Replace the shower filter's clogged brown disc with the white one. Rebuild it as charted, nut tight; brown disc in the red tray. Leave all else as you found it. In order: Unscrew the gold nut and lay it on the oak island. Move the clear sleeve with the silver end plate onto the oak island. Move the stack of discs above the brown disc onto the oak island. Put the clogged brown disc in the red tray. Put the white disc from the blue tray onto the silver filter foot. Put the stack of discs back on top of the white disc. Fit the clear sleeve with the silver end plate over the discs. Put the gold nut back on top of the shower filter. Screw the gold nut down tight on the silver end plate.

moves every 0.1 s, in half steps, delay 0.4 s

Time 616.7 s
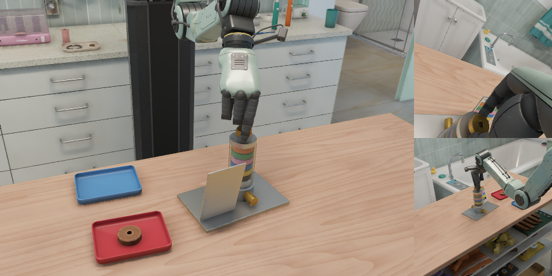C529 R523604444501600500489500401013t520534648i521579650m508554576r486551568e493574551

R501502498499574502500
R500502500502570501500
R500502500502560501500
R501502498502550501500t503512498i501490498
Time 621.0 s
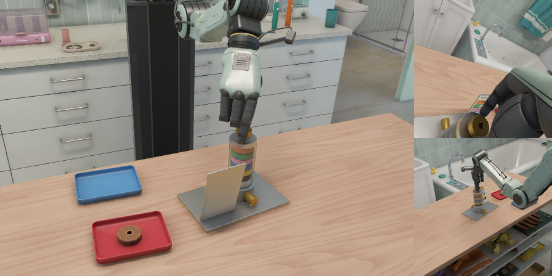C529 R523604444499600500490500400022t520527649i520585650m508552589r487548580e495573550

R501502498502432499500
R501500498502430499500
R502500501502428499500
R502500501502426499500
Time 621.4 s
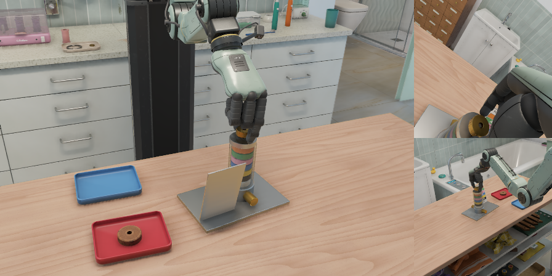C529 R523604444499600499542500409022t520527649i520585650m508552589r487548580e488574549

R500498500502426499500
R499498502502434499500
R499498502501444498500
R501498502501450498500
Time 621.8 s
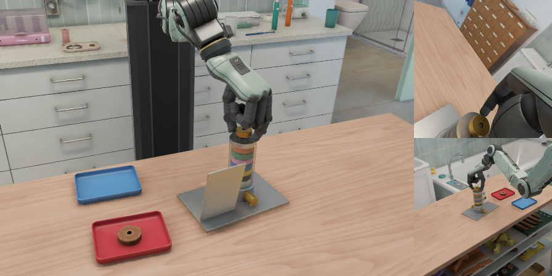C529 R523604444499600499583500445022t520527649i520585650m508552589r487548580e484568541

R502498501502452501500
R500500500502456501500
R500500500500466500500
R500498500500478500500
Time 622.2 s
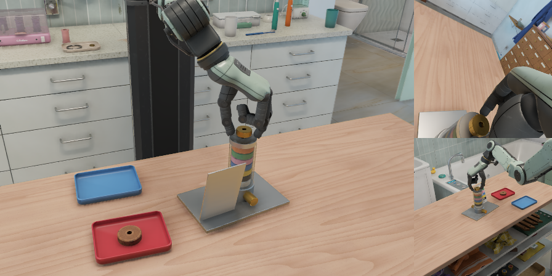C529 R523604444500600499600500490022t520527649i520585650m508552589r487548580e483557529

hold
hold
hold
hold
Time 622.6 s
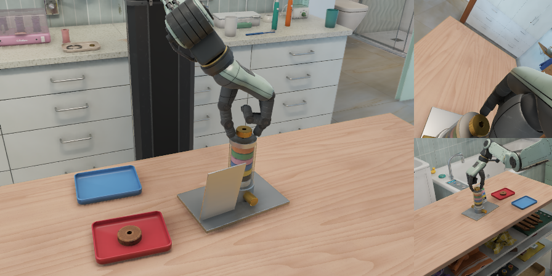C529 R524604444500600500598500520022t520527649i520585650m508552589r487548580e484543519

Rt499504500i500496500
Rt500505500i501494500
R500500500500502500500t500505500
R500500500500504500500t500505500i500494500
R500500500500504500500t500500499i500495500
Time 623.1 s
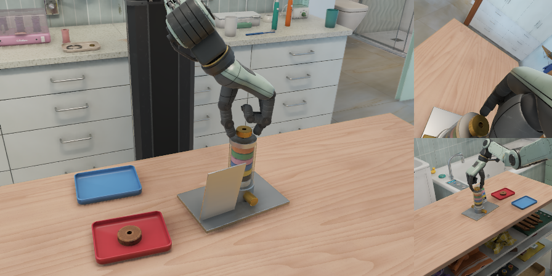C529 R524604444500600500598500522022t520528649i520585650m508552589r487548580e484540517

R500500500500504500500t500502499i500498499
R500500500500510500500t501507498i501494498m500500499r500500499
R500500500500518500500t501513498i501489497m500500496r500500496
R500500500500532500500t502515497i502487497
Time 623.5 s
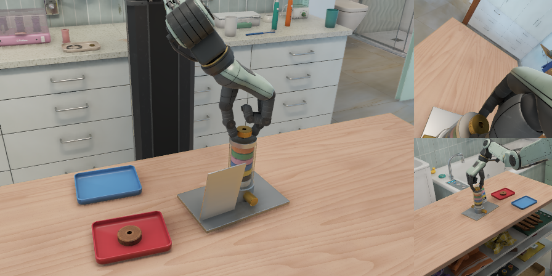C529 R523604444500600500598500520014t519532649i520579651m508552589r487548580e484541518

R499500502500544500500m500500496r500500496
R500500500500550500500t502515496i502487496m500500496r500500497
R500500500500552500500i502486496m500500496r500500497
R500500500500562500500m500500496r500501497
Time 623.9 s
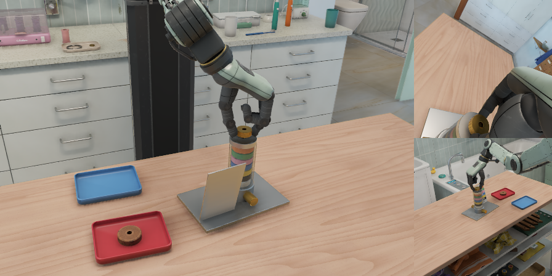C529 R524604444500600500600500509013t519533649i520578650m508552587r487548577e484545520

R500500500500570500500m500500496r500501497
R500500500498574499500
R500500500498572501500m500501497r500501497
R500500500499570502500
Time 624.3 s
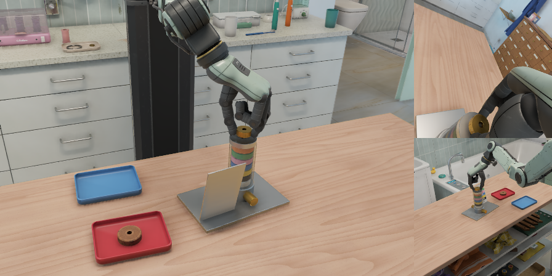C529 R523604444500600500595500470012t519533648i521578650m509552582r487548573e482559531

R501500498500570500500
R501500498500570500500m500501498r500501498
R500500500499570502500
R500500500499570502500
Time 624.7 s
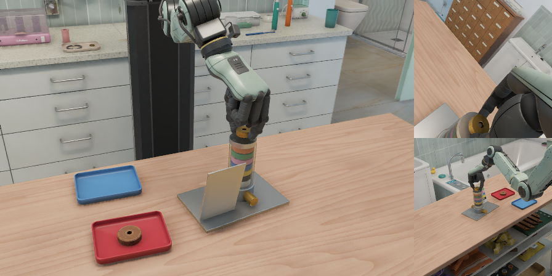C529 R523604444500600500565500424013t519533648i521578650m509553578r487550570e484571544

R501500498499570502500
R501500498501570502500
R500500500501572502500
R500500500501574502500
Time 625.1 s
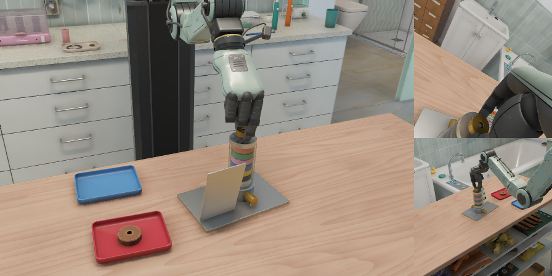C529 R523604444501600500516500401013t519533648i521577650m509554575r486551567e489575551

R500500500501576502500
R501500498501576502500
R501500498501576502500
R500500500501572502500t504515497i501487497r500501500
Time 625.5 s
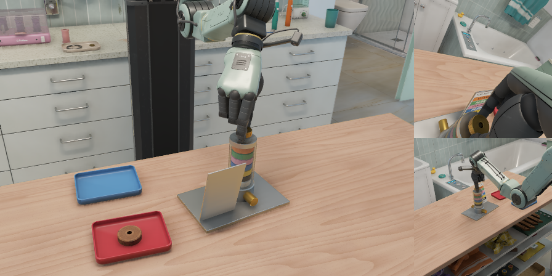C529 R523604444501600500462500407014t519533648i521577650m509554575r486551567e496573550

R500500500501560502500
R500498500502552501500
R500500500502548501500
R498500499504546501500
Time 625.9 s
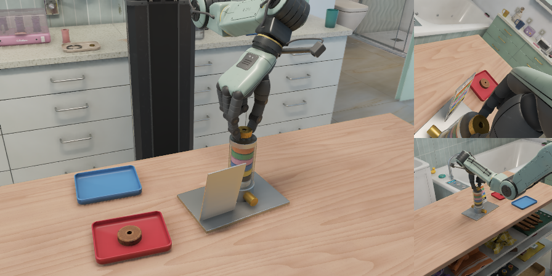C529 R523604444501600499418500443013t518533648i521577650m509554575r486551567e506564542

R498500499504540501500
R498500499502530501500
R498500501502518499500
hold
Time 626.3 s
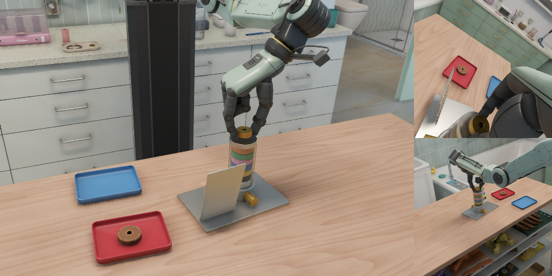C529 R523604444500600499402500480013t519533649i520577650m509554575r486552567e512551533

hold
R498500499502498501500t503512497i502490497
Rt501505499i501496499
R498500499500498500500t499500500i500501500
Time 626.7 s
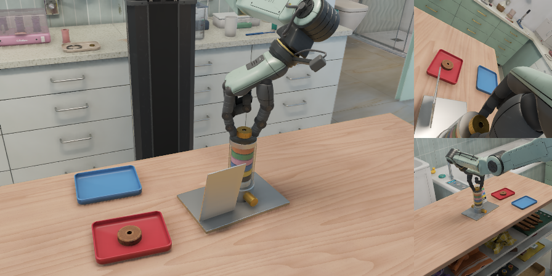C529 R523604444500600499400500499014t519533649i520577650m509554575r486552567e515539526

R499500498500494500500t500499500
R499500498500488500500i500501500
R501502498500482500500t501500500i500501500
R500502500500472500500t500498500i499503500
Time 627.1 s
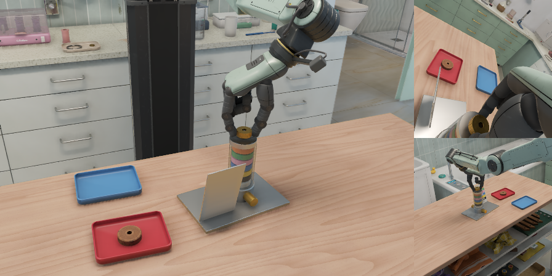C529 R523604444500600500400500498015t519532649i521578650m509554575r486552567e515538525

R500500500500460500500t500494500i499506500m500499503r500499503
R500500500500456500500t500494499m500499507r500499506
R500500500500454500500t501497500r500499506
R500500500500448500500t501501500m499500507r500499507
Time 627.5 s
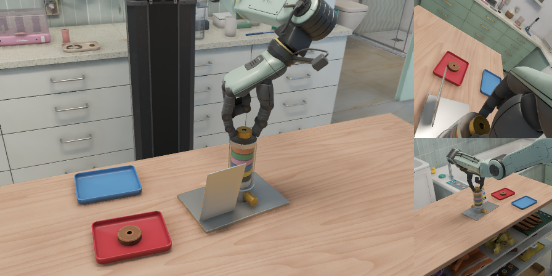C529 R523604443500600500401500487017t519530649i520580650m509554575r486552567e514543528

R500502500500436500500m499500503r500499506
R500502500500428500500t500502500m500500503r500498505
R498500499498426499500m500500503
R500500500498426499500r500499502
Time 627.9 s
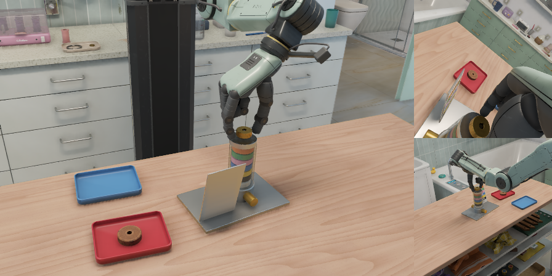C529 R523604443500600500412500453025t519525649i520585650m509553582r487551573e510556536

R500500500501428498500m500500503
R500500500501428498500m500500503
R501502498501430498500
R501502498501430498500
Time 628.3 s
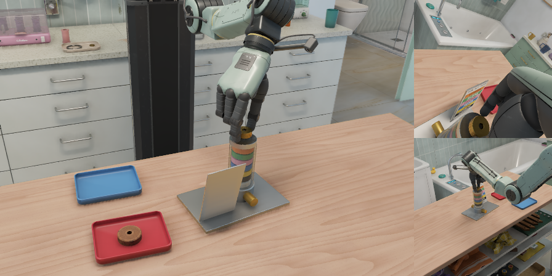C529 R523604443499600500449500414023t520527649i520586650m508552586r487548579e502568546

R501500498499432498500
R500502500501432498500
R502502501501432498500
R502500501501430498500
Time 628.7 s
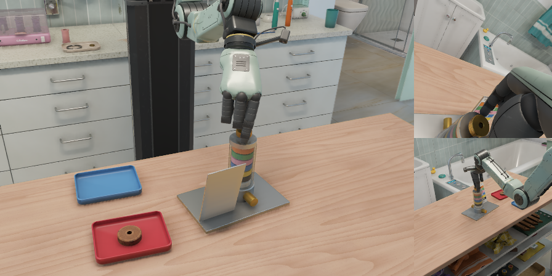C529 R523604443499600500501500400023t520527649i520586650m508552589r487548580e493574551

R500500500502430499500
R500500500502430499500
R502500501502428499500
R502500501502424499500
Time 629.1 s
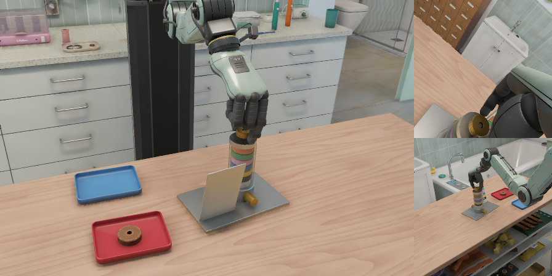C529 R523604443499600499552500414023t520527649i520586650m508552589r487548580e487573548

R500498500502430499500
R500498500502444499500
R500498500502452499500
R501498502502454499500
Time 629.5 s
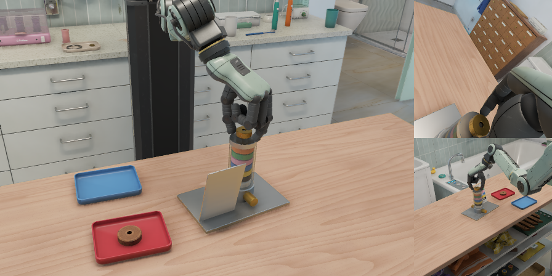C529 R523605443499600499589500455023t520527649i520586650m508552589r487548580e483566538

R501498502502456501500
R500498500500464500500
R500498500500474500500
R500500500500486500500
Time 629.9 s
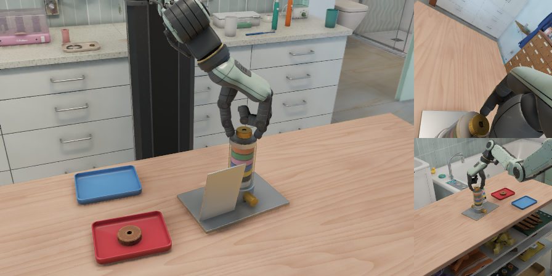C529 R523604443500600500600500496023t520527649i520586650m508552589r487548580e483554526

hold
hold
R499500502
hold
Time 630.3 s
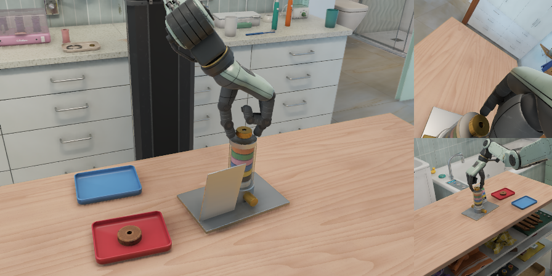C529 R524604443500600500598500521023t520527649i520586650m508552589r487548580e484541518

R500500500
Rt500503500i501496500
Rt500505500i501493500
Rt500505500i501493500
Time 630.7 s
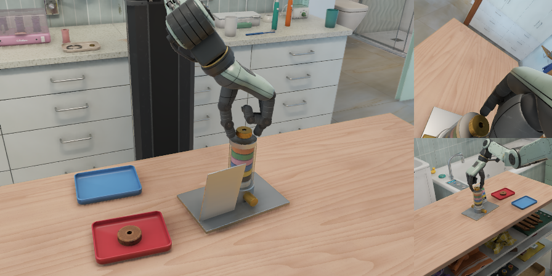C529 R523604444500600500598500522023t520527649i520586650m508552589r487548580e484540517

R500500500500502500500t500505500i500493500
Rt500501500i500498500
R500500500500504500500t500506498i501493498m500500499r500500499
R500500500500506500500t501511497i502488496m500500496r500500496
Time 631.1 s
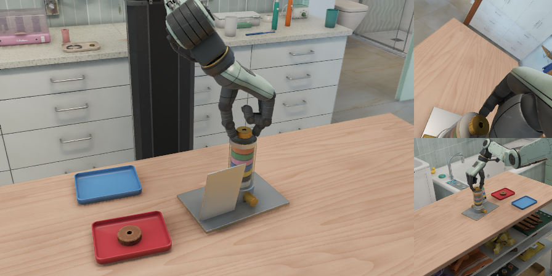C529 R523604443500600500598500522017t520530649i521581651m508552589r487548580e484540517

R500500500500512500500t501515496i502485495
R500500500500518500500i502486496m500500496r500500496
R500498500500532500500m500500496r500500497
R498498499500544500500m500500496r500500497
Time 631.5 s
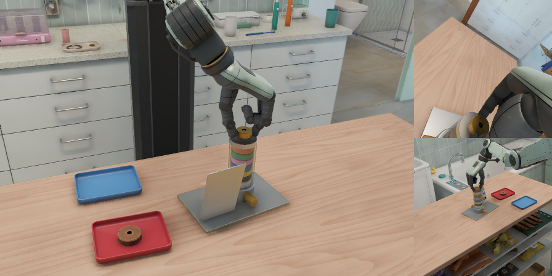C529 R524604443500600500598500519015t519531649i521578650m508552589r487548579e484541518

R498498499500548500500t503514497m500500496r500500497
R500500500500550500500m500500496r500501497
R500500500500558500500
R500500500500568500500m500500497r500501497
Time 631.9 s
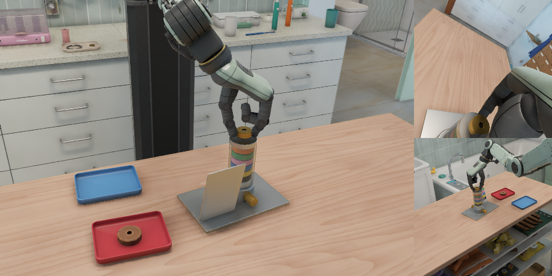C529 R524604443500600500600500499014t518532648i521577650m508553583r487548574e483548522

R500500500500572500500
R500500500498572501500m500501498r500501497
R500500500498572501500
R500500500500570500500
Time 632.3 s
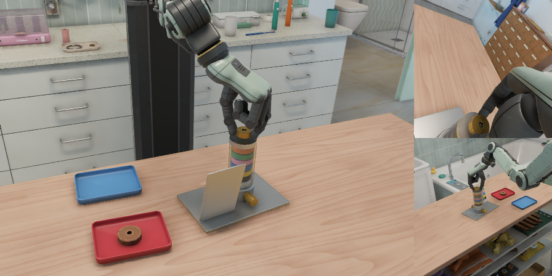C529 R523604443500600501591500458014t519532648i521577650m508553579r487549571e483562533

R500500500500568500500m500501499r500502499
R500500500499568502500
R500500500499568502500
R500500500499568502500
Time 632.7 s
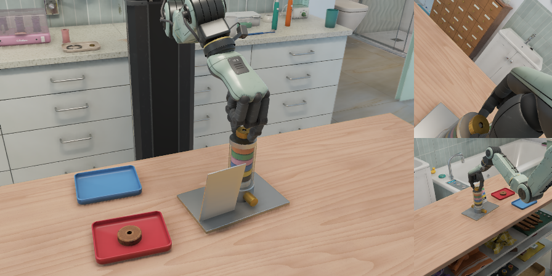C529 R523604443500600500555500416014t519532648i521577650m508554577r487550568e485572545

R500500500500570500500
R500500500502570501500
R500500500501572502500t504515497
R500500500501574502500
